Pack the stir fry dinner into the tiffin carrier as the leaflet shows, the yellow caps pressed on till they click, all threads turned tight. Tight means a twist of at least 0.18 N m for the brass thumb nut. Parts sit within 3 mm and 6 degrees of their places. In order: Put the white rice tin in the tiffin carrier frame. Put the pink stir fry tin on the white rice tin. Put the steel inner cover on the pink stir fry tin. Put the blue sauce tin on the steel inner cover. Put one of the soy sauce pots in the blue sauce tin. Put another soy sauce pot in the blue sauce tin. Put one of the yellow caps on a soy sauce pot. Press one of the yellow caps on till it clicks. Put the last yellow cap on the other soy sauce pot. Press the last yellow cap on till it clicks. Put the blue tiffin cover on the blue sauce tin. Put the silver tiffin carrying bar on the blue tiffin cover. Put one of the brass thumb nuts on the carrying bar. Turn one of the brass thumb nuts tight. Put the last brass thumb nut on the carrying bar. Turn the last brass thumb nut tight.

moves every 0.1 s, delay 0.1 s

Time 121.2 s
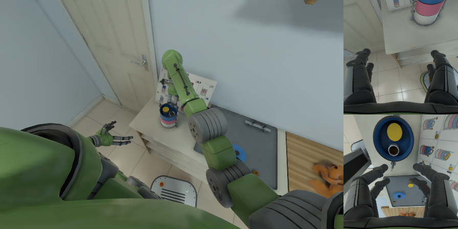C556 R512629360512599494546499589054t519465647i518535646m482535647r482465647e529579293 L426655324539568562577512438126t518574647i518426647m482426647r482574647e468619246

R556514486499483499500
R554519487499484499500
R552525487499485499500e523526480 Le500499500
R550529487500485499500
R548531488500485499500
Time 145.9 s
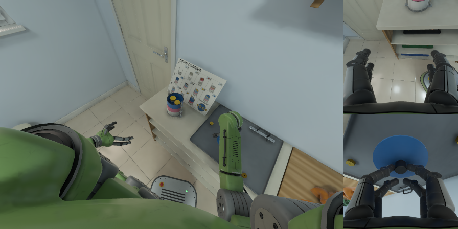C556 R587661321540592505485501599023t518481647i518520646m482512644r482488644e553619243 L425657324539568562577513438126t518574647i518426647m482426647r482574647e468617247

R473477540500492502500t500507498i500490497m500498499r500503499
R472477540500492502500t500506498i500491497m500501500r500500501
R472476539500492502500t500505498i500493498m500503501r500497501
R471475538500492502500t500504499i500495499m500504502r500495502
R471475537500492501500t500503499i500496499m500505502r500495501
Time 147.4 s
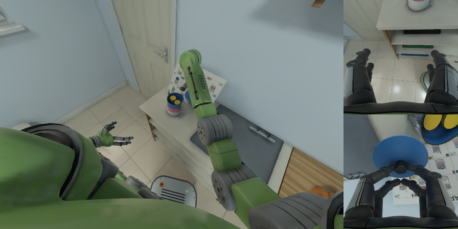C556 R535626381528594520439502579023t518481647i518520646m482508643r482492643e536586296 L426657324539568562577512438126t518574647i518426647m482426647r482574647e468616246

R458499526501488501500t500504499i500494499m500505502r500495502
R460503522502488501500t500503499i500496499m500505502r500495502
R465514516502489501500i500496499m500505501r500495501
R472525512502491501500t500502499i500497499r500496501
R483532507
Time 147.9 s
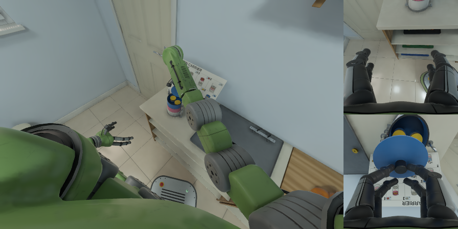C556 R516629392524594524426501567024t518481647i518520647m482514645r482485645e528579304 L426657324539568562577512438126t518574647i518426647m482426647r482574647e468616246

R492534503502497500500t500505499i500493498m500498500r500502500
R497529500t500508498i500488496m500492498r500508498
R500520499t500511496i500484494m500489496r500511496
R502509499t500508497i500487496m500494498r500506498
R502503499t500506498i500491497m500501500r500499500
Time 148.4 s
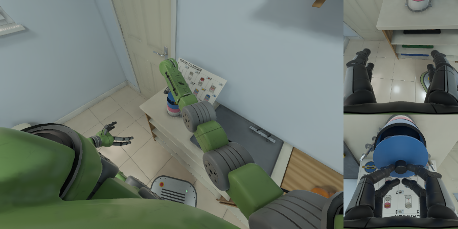C556 R512643394523594527423500564022t518481647i518520646m482507643r482492643e525584305 L426657324539568562577512438126t518574647i518426647m482426647r482574647e468616246

Rt500504499i500493498m500505502r500495502
R501499498t500503499i500495498m500506502r500494502
Ri500496499m500506502r500495502
Rt500503499r500496501
Rt500502499i500497499m500503501r500497501
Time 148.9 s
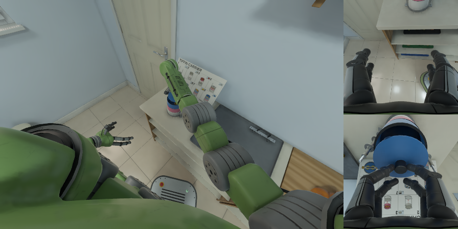C556 R512644394523594527423500564024t518480647i518520647m482514645r482486645e525585304 L426657324539568562577512438126t518574647i518426647m482426647r482574647e468616246

hold
Rt500503499i500496499
Rt500506498i500492498m500497499r500503499
Rt500507498i500490497m500494498r500506498
R502498497
Rt500507498m500497499
Rt500505498i500493498m500501500r500499500
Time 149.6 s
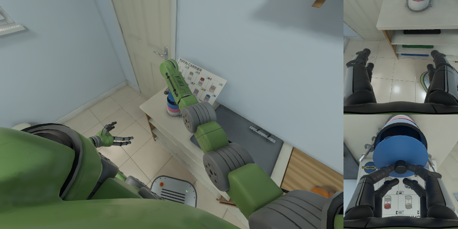C556 R512643394522594527423500564023t518481647i518520646m482510644r482489644e525585304 L426657324539568562577512438126t518574647i518426647m482426647r482574647e468616246

Rt500504499i500494498m500503501r500497501
Rt500503499i500495498m500504501r500496501
R499499497i500496499m500504501r500496501
R496500494t500503499i500497499m500503501
R495501492t500504498i500494498m500500501r500500501
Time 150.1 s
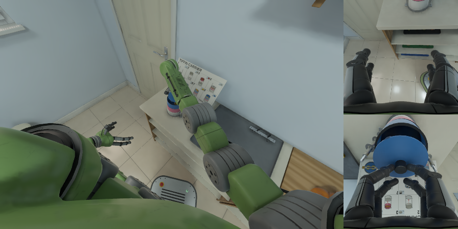C556 R512643393522594527423500564024t518480647i518520647m482514645r482486645e525586303 L426657324539568562577512438126t518574647i518426647m482426647r482574647e468616246

R496502493501500500500t500506498i500491497m500496499r500504499
R498503495t500507498i500489497m500494498r500506498
R499503497
R501502499i500491497m500498499r500502499
R503500501t500505499i500493498m500502501r500498501
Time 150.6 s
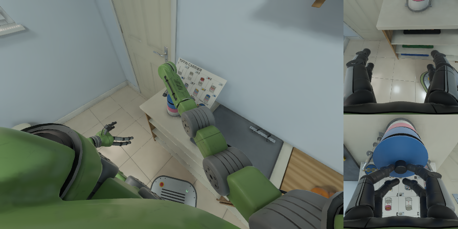C556 R510645391523593528423500564023t518481647i518519646m482510644r482490644e524588302 L426657324539568562577512438126t518574647i518426647m482426647r482574647e468616246

R503500501i500494498m500504501r500496501
R502501499t500504499i500496499m500504502r500495502
R501501498t500503499m500504501
R500500498502500499500i500497499r500497501
R499501497503500498500m500502500
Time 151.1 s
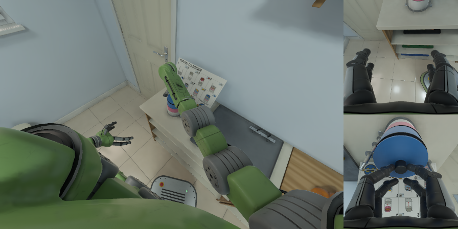C556 R510646392523593528423500564024t518481647i518520647m482514646r482486645e525588302 L426657324539568562577512438126t518574647i518426647m482426647r482574647e468616246

R499502497504500498500t500502499m500502500r500498500
R499501498504500498500i500497499
R500501498502500498500i500496499
R500501497501500498500t500506498i500492498m500496499r500504499
Rt500509497i500487496m500491497r500509497
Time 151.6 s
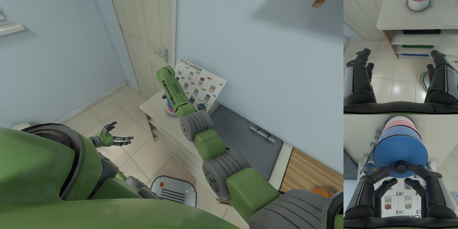C556 R510647392526591533423499564024t518481647i518521647m482516646r482484646e523592300 L426657324539568562577512438126t518574647i518426647m482426647r482574647e468616246

R501500498t500510497i500485495m500490497r500510497
Rt500509497i500487496m500494498r500506498
Rt500506498i500490497m500500501r500499500
Rt500505499i500492498m500504502r500496502
Rt500503499i500494498m500505502r500495502
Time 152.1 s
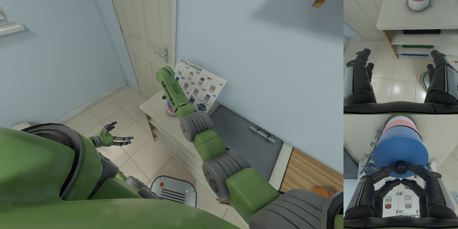C556 R510647391527590533423499564023t518481647i518520647m482509644r482491644e523592300 L426657324539568562577512438126t518574647i518426647m482426647r482574647e468616246

Rt500502499i500497499m500501500r500499500
Rt500501500i500499500m500497499r500503499
R501500499t500499500i500501500m500498499r500502499
Rt500498500i500501500m500500499r500500499
Rt500498500i500502500m500502500r500498500
Rt500497500i500503500m500503500r500497500
Rt500492500i500508500m500512502r500488502
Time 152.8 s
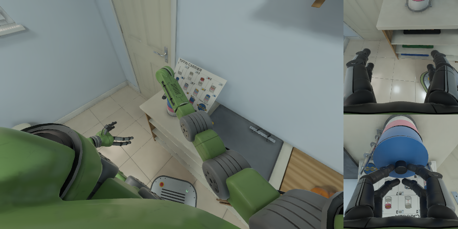C556 R510647392527590533423500564026t518479647i518522647m482510644r482490643e523592300 L426657324539568562577512438126t518574647i518426647m482426647r482574647e468616246

Rt500491500i500509500m500513502r500487502
Rt500492500i500508500m500511502r500489502
Ri500506500m500507501r500493501
R501492499m500504501r500496501
R501478499t501500500i500499500m500501500r500499500
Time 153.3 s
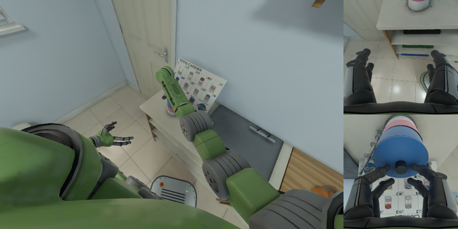C556 R510647391527590533423500564045t518470647i518531646m482524646r482476646e523592300 L426657324539568562577512438126t518574647i518426647m482426647r482574647e468616246

R501471499t500511497i500484496m500486496r500514496
R501473498t500523493i500468489m500471488r500530488
R501482498t500502501i500499501m500504501r500496501
R501492499t500493503
R501498499
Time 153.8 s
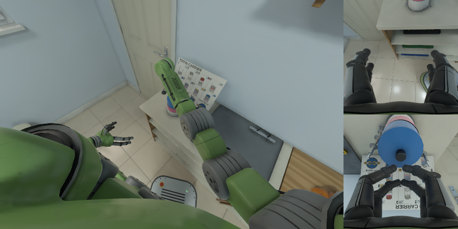C556 R510636391527590533423499564010t518485643i518511641m482508641r482492641e523588300 L426657324539568562577512438126t518574647i518426647m482426647r482574647e468616246

Rr500492502
hold
hold
R511491494501503502500i500499500r500501500
R524484490501506504500t500505499i500494499m500494499r500506499
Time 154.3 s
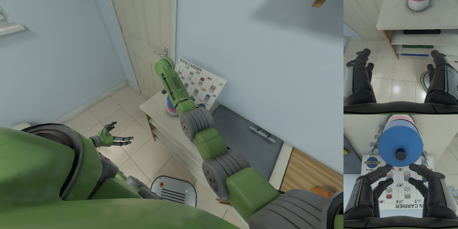C556 R510636391527590533423500564036t519474647i518526647m482526646r482474647e523587300 L426657324539568562577512438126t518574647i518426647m482426647r482574647e468616246

R538487485501510505500t500501500i500499500m500499500r500501500e521514490 Le499499500
R550493480501514506500t500505498i500493498m500493498r500507498e527518487
R555497478501516507500t500499500i500502500m500502500r500498500e530516484 Le499503500
R555498479501516507500m500502501e529512485
R555500479500516507500e528511487
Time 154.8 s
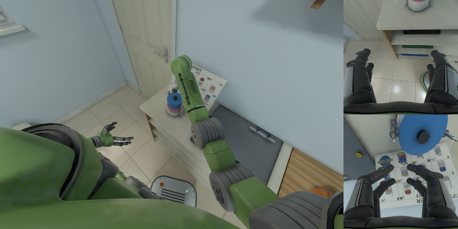C556 R530631384524592531438490578027t519478645i518521645m482521645r482479645e535595293 L426657324539568562577512438126t518574647i518426647m482426647r482574647e468616246

R555500479500516507500t500499501r500498501
R555503478500516507500
R554505478500516506500
R554507479500516506500
R554510479500516506500
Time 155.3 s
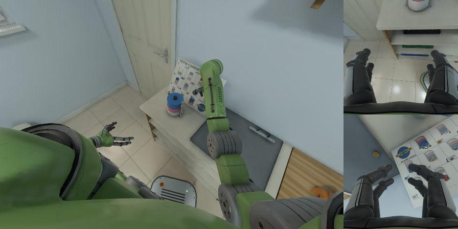C556 R562633371520595525467482593033t519476647i518525646m482524647r482475647e552602283 L425658324539568562577512438126t518574647i518426647m482426647r482574647e468617246

R553514480499515505500
R551517480499515505500
R550518480500515505500
R550517480500515505500e520509491
R550518480499515505500e521508494
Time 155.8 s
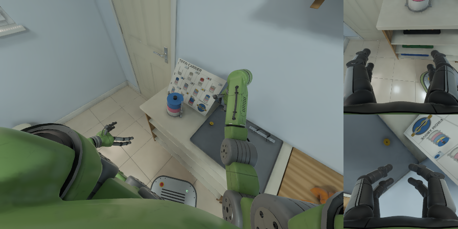C556 R590642361515597520497480598033t519476647i518525646m482524647r482475647e564606277 L425658324539568562577512438126t518574647i518426647m482426647r482574647e468617246

R550518480499515504500
R551517480500516504500
R550517480500516504500
R550518480499515504500
R550517480499515503500
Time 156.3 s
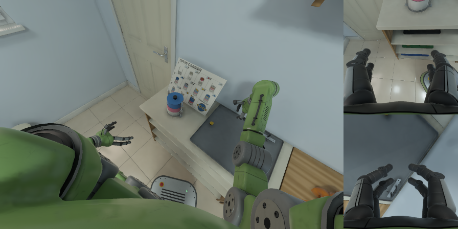C556 R617651350511598515527483595033t519476647i518525646m482524647r482475647e576606275 L425657324539568562577513438126t518574647i518426647m482426647r482574647e468617246

R550517480499515503500
R550517480499515503500
R550517480499516503500
R548517481499516503500
R543515483499513502500
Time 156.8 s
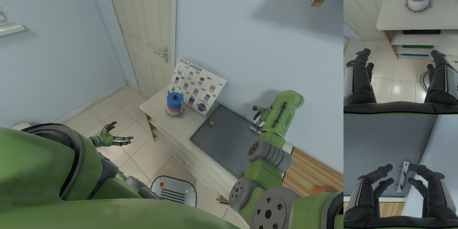C556 R642660341507599510552488585033t519476647i518525646m482524647r482475647e588604276 L425657324539568562577513438126t518574647i518426647m482426647r482574647e467617246

R537512485500511501500
R526508489500508500500
R516505493500505500500
R507501497500503499500
R501499499500501499500
